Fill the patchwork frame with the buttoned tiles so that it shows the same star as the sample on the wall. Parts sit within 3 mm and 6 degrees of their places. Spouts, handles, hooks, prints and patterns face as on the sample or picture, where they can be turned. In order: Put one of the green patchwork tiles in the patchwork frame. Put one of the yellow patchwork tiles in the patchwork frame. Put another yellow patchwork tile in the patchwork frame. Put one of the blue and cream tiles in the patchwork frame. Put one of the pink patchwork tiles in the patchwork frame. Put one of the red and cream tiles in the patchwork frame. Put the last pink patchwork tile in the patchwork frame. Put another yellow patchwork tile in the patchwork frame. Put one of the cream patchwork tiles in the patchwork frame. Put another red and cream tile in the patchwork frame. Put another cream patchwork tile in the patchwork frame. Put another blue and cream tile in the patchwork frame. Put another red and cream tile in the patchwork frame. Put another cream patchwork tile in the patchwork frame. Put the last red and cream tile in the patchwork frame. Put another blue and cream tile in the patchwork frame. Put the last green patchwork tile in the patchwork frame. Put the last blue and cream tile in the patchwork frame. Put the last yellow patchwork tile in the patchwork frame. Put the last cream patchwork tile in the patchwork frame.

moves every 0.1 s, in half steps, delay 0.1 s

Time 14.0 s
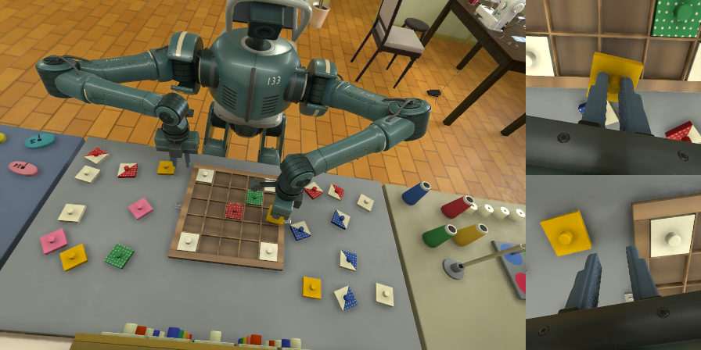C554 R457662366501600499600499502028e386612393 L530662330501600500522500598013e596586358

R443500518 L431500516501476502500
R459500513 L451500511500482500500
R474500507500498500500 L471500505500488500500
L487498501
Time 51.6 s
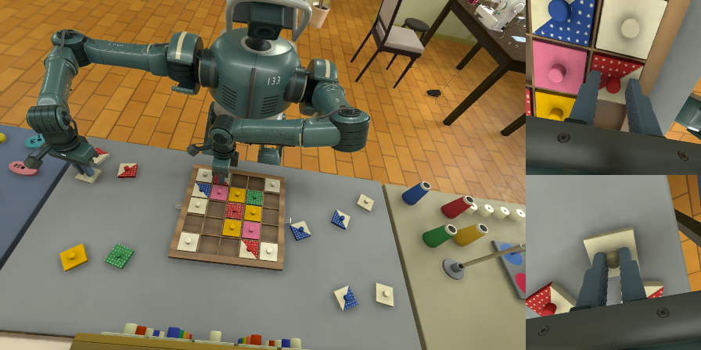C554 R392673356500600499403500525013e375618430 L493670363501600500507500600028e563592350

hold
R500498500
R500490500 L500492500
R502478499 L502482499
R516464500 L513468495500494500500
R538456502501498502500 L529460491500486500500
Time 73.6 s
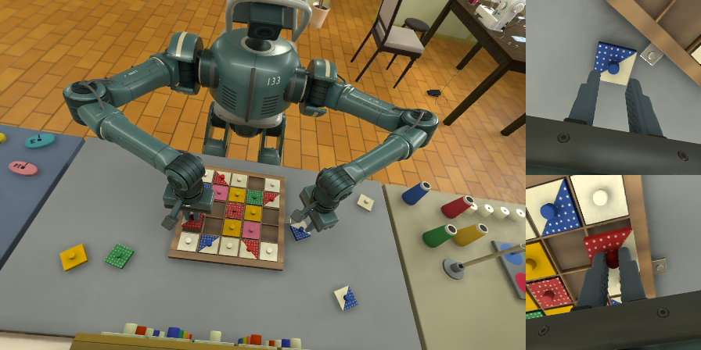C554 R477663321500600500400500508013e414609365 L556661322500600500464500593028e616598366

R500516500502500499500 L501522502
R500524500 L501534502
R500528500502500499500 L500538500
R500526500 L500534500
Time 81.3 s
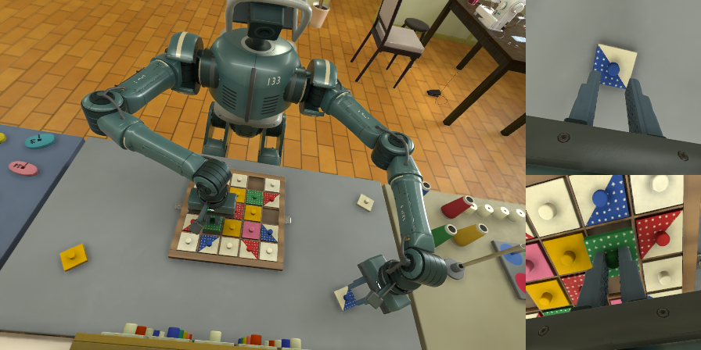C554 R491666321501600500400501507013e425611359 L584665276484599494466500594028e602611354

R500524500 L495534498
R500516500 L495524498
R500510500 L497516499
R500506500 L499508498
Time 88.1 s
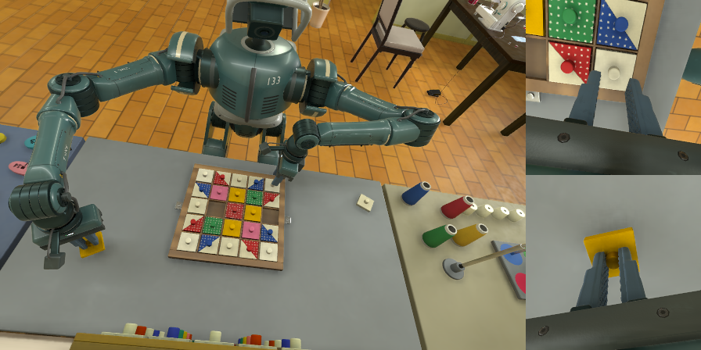C554 R424663302499600500410499456013e401611374 L541661359486599502518500598028e622599371

R593500544500520500500 L607502491499514494500
R596500545500520500500 L609500490499514494500
R595500543499520498500 L609500490499514494500
R595500543501520497500 L608502488499514494500
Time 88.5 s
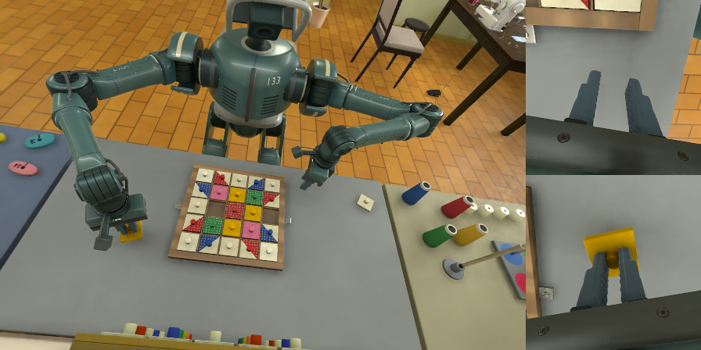C554 R445663312499600500405499470013e401611374 L564661357489599502528501596028e637607390

R595502543502520499500 L606502489499514494500
R595502543500520500500 L608502488499514494500
R595500543500520500500 L609500490496514493500
R595500543500520500500 L609500490496514493500
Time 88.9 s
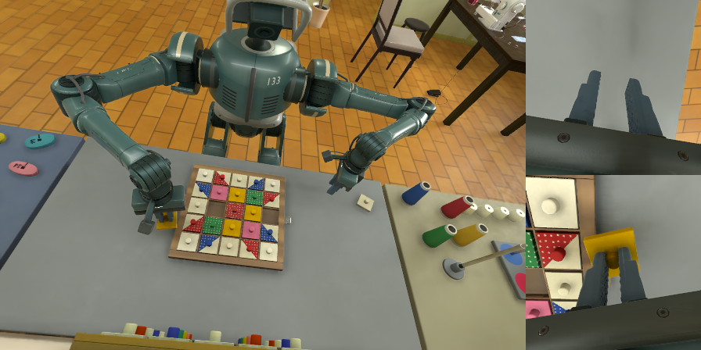C554 R465663322499600500401499485013e407611369 L587661355493600502538501593028e643615407

R593500544500520500500e544490471 L609500490499514494500
R592500543500520500500e546488472 L606502489499514494500
R580500538501520497500e545490475 L593502490497514495500
R568502531501518497500 L578500491497514495500
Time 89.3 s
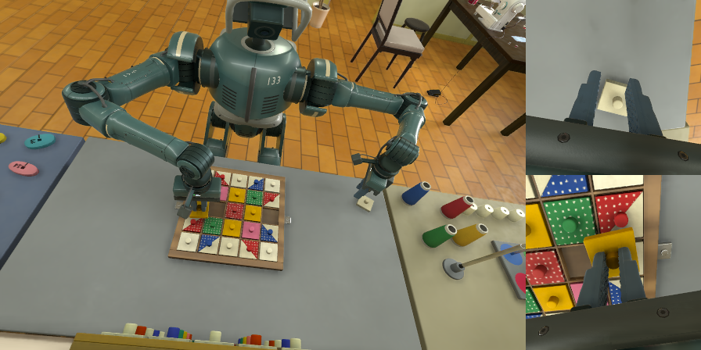C554 R487663332500600501400500501013e416608364 L611661353497600501548500588028e645619418

R546500520500514500500 L553500493497510495500
R528500514500510500500 L532500496498506497500
R513500507 L515500498499504498500
hold
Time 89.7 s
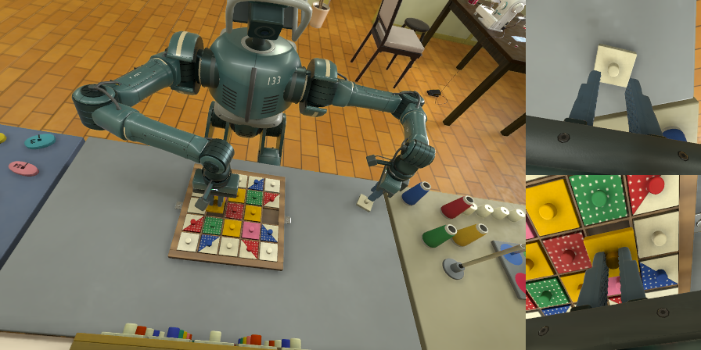C554 R492663335500600500400500507013e421608361 L617661352499600500552500585028e645620420

hold
hold
R499506498 L499510498
R499516498 L499522498501500497500e498506501
R500524500 L500532500e498510501
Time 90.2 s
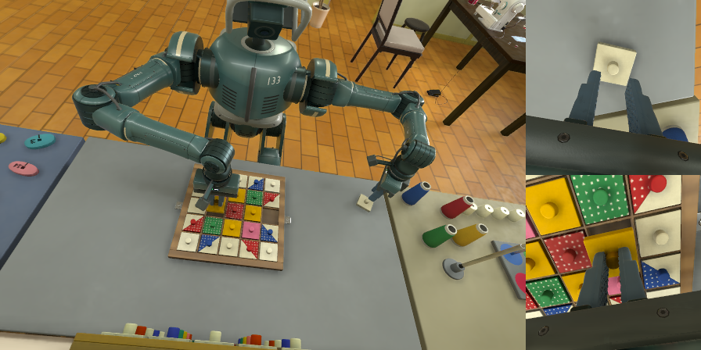C554 R492664334500600501400500507013e421609361 L617663352499600500552500585028e645621420

R500526500499502498500 L500536500499498498500
R500524500 L500534500
R500520500 L500530500
R500514500 L500520500
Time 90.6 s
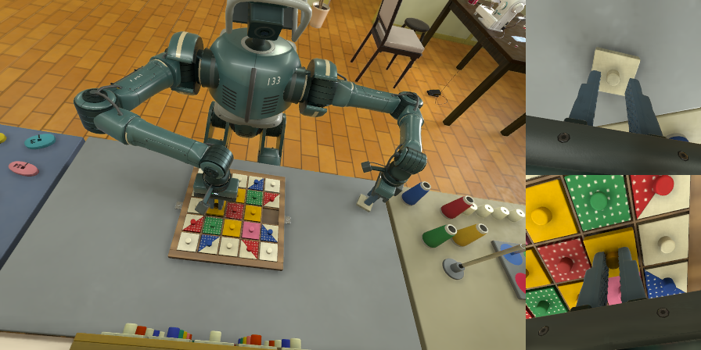C554 R492669335501600500400501508013e420611361 L617670352500600500552500586028e645622421

R500508500 L500512500
R500504500 L500506500
hold
hold
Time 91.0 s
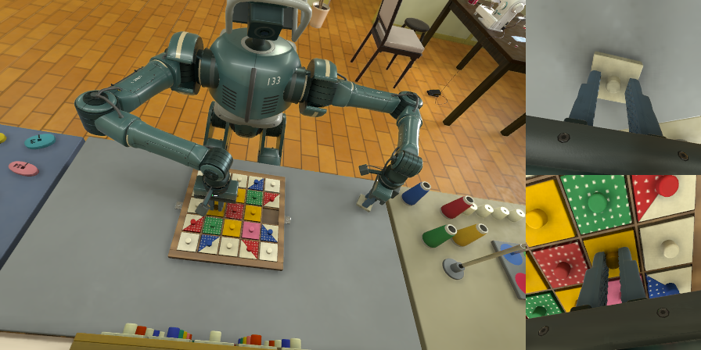C554 R492671334501600500400501508013e420612361 L617672352500600500552500586028e645622421

R500500500500500500515 L500500500500500500472
hold
hold
hold
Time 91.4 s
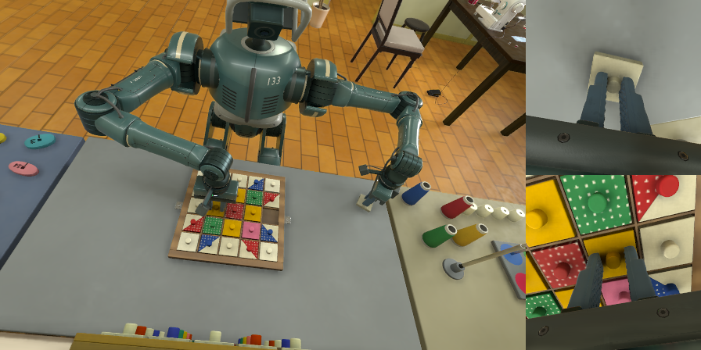C554 R492671334501600500400501508028e420612361 L617672352500600500552500586013e645622421

R500498500 L500498500
R500490500 L500490500
R499478498 L497480499
R496458500 L485466497500498500500
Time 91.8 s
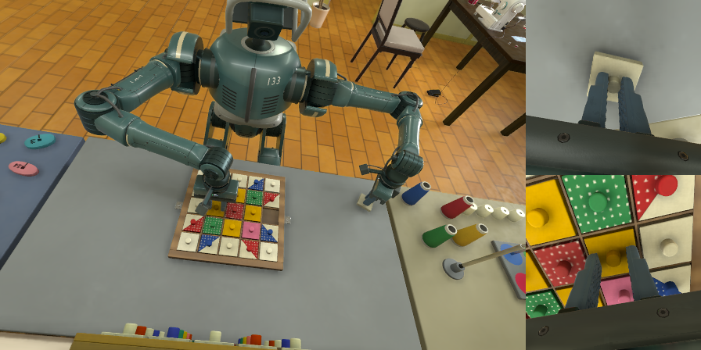C554 R492669334501600500400501508028e420611361 L617670352500600500552500586013e645621421

R486442503 L467456491500494500500
R464432506 L442462486500490500500
R441434510501500502540 L419476481500486500500
R420456512501500502540 L406490479500486500500
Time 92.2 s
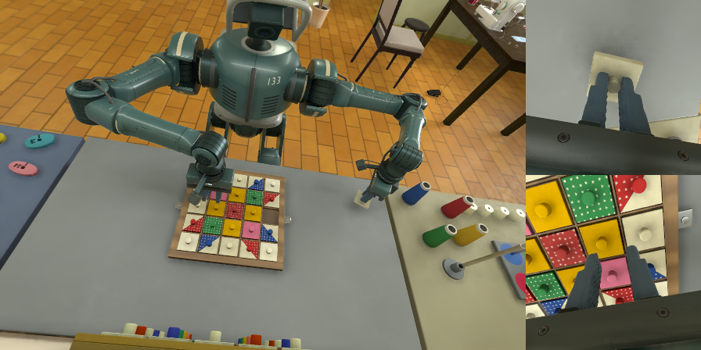C554 R485655335500600500400500508032e415605365 L605663349501600500545500589013e644617412

R408480515500498500540 L403496478501486502500
R403494515500498500540 L405500477501486502500e478466423
R403498515500500500540 L405500477500486500500e472462422
R403500515501500502540 L405500477500486500500e464462419
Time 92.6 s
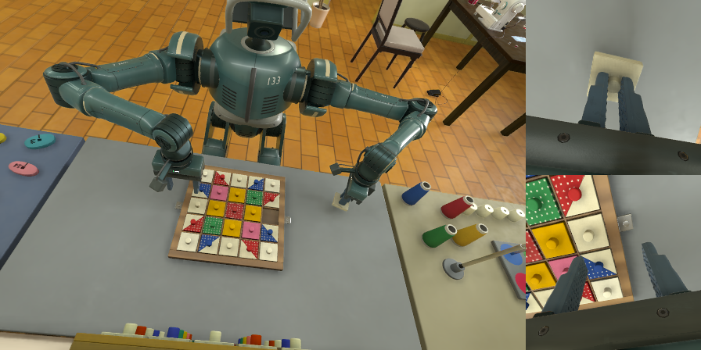C554 R464652338501600500400501507068e399606377 L585663344501600500536500593013e639610395

R401502516503500501540 L405500477500486500500
R401502516500500500533 L407500476500486500500
R401500516500500500500 L405500477499486503500
R401500516 L403498478499486503500
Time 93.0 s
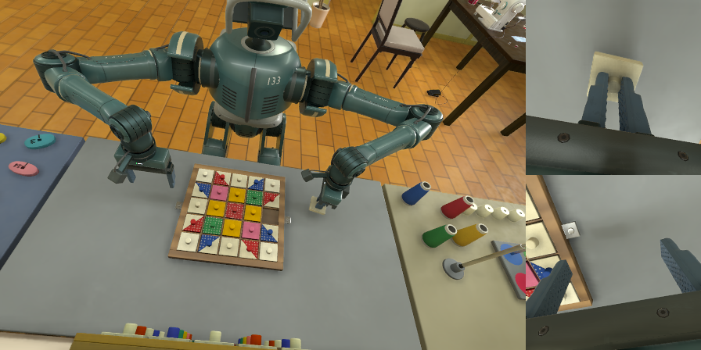C554 R442652341501600500400501507104e387609392 L564663339501600500526499597013e628604377

R401500516 L405498477500486500500e432474430
R401500516 L406500479500486500500e425476434
R403500515 L408500478498486501500e424482441
R415500513 L419500481498486501500
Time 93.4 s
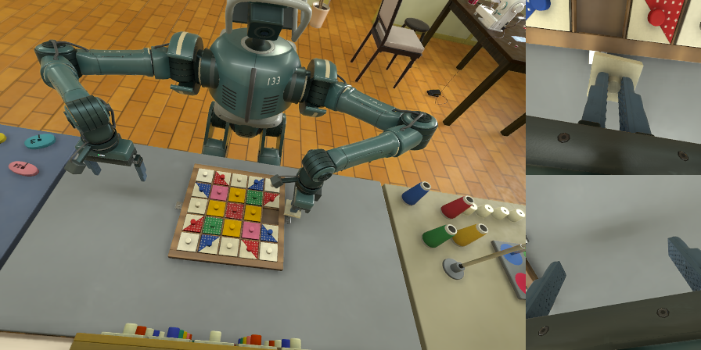C554 R421652345501600500400501507110e380612407 L544662335500600500516500599013e612599363

R431502511 L434500484500486500500
R451500507 L455500489500490500500
R472500504 L473500492498494501500
R488500502 L486500496
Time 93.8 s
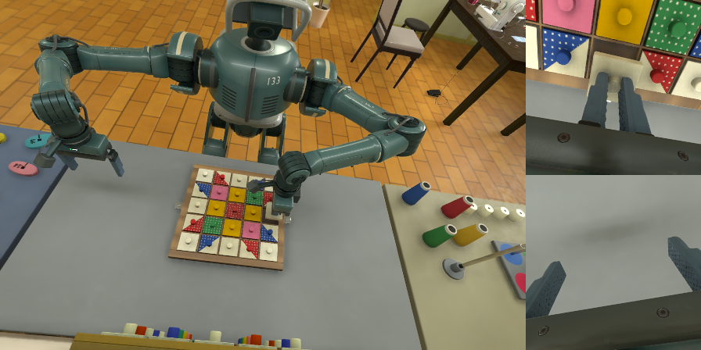C554 R410653346500600500400500507110e378613413 L533662332501600500508500600013e603598357

hold
hold
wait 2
L503508501
L503516501
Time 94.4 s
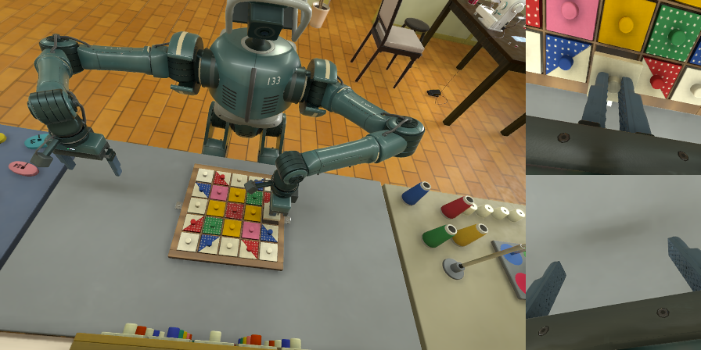C554 R409653346500600500400500507110e377613414 L532663332500600500508500600013e602598357

L503522501500498500500
L500524500
L500524500
L500520500
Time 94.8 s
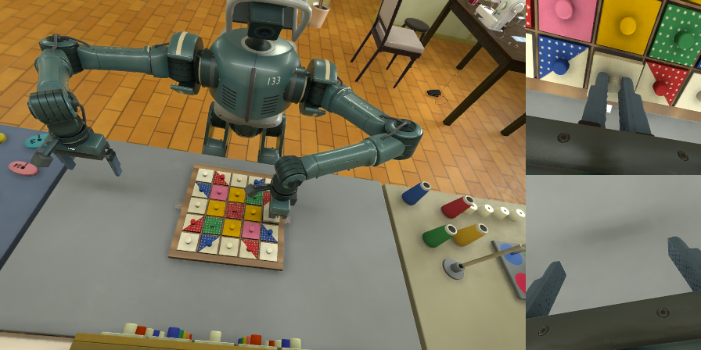C554 R409653346500600500400500507110e377613414 L533668332500600500507500600013e602601356

L500514500
L500508500500500500515
L500504500
hold
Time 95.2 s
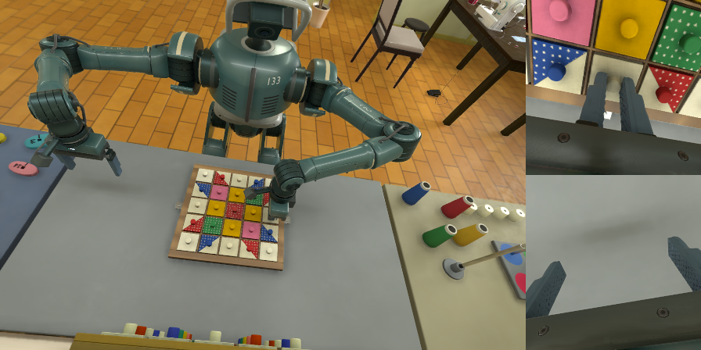C554 R409653346500600500400500507110e378613414 L533670332500600500507500600028e602602356

hold
L500498500
L500490500
L502476499
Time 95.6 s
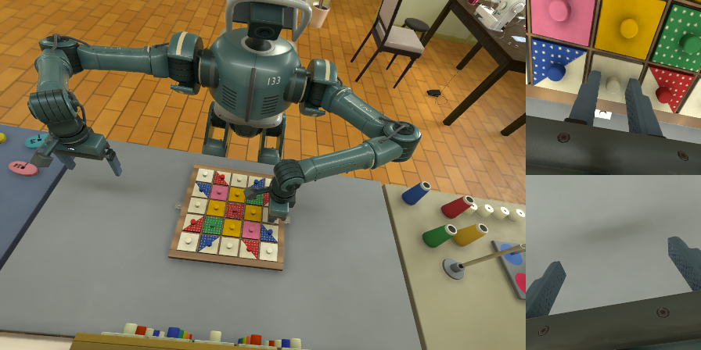C554 R409653346500600500400500507110e378613414 L533669332500600500507500600028e602601356

L506454499
L516436500
L544430501e538470531
L573434500501500502540e557478546
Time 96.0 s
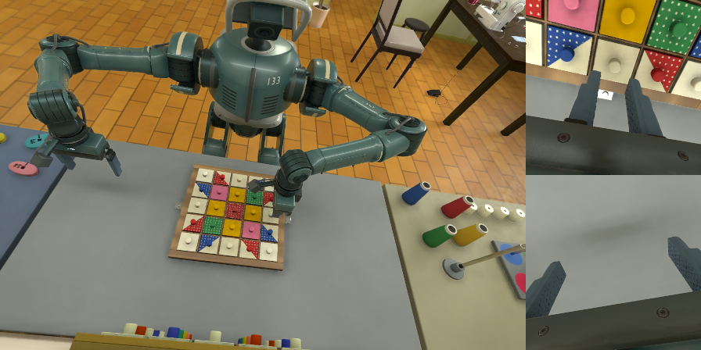C554 R409653346500600500400500507110e377613414 L537657332500600500507500600028e607596360

L596460499501500502540e571496554
L607486500502502499540
L612498500502502499540
L612500500500500500540
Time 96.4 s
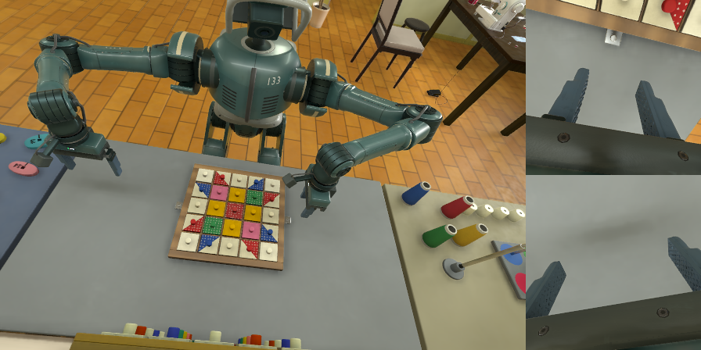C554 R409653346500600500400500507110e377613414 L559652332500600500508500600060e623598372

L611500498500500500540
L611500498499500498540
L612500500
L609500499e534518557
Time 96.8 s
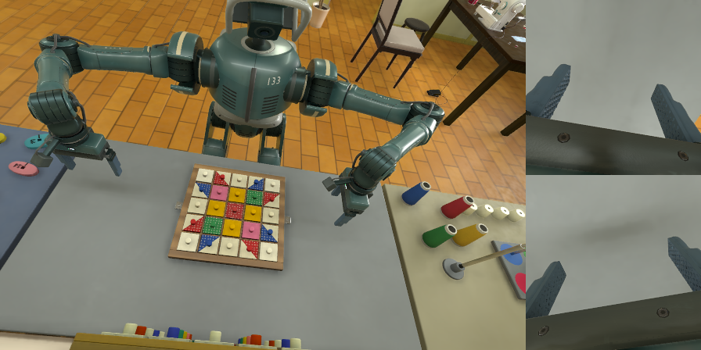C554 R409653346500600500400500507110e377613414 L583652332500600500508500600096e634605386

L596500499502500499500
L578500500
L555502499
L534502499
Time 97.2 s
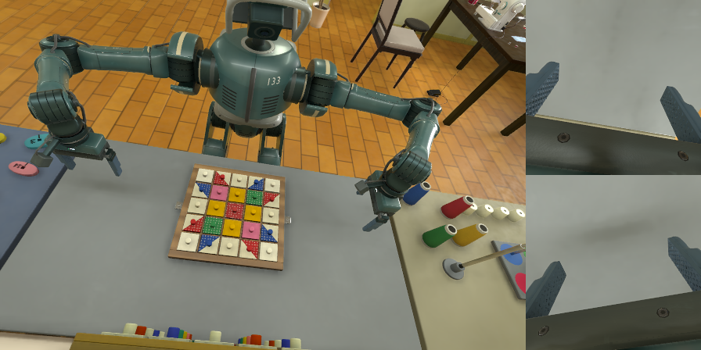C554 R409653346500600500400500507110e377614414 L600652332499600501508499600109e639608395

L516500500
hold
hold
hold
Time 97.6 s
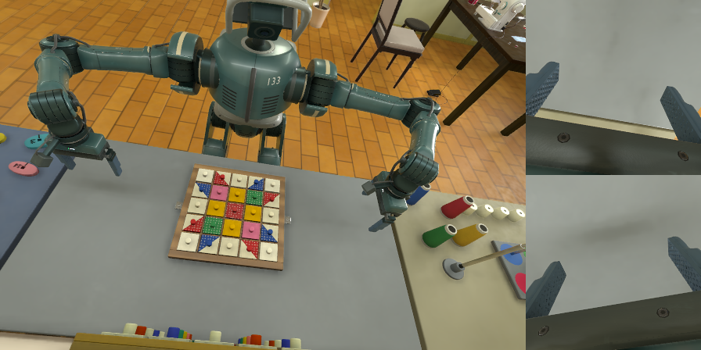C554 R409653346500600500400500507110e378614414 L603652332500600501507499600109e639609396

hold
hold
hold
hold
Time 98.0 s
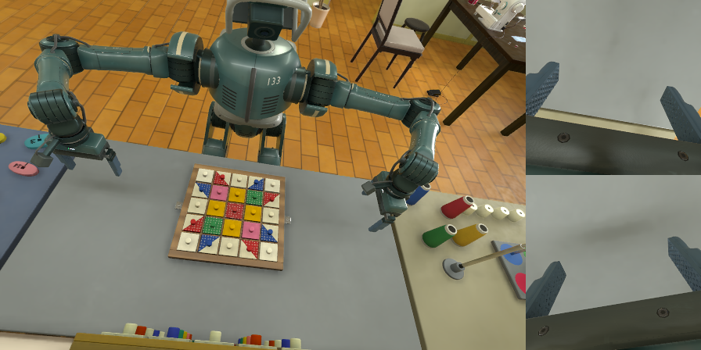C554 R409653346500600500400500507110e378614414 L602652332500600501507499600109e639609396

hold
hold
hold
hold
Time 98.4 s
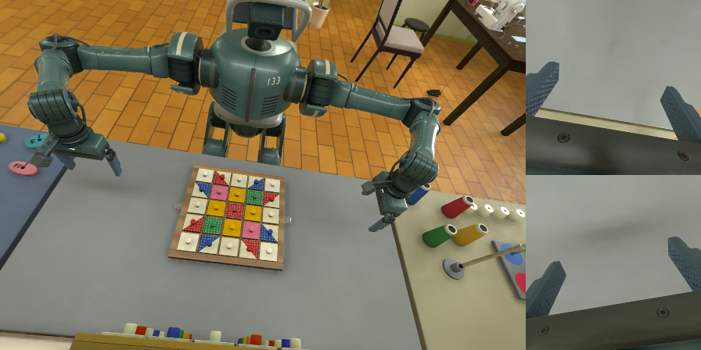C554 R409653346500600500400500507110e378614414 L602652332500600501507499600109e639609396

done
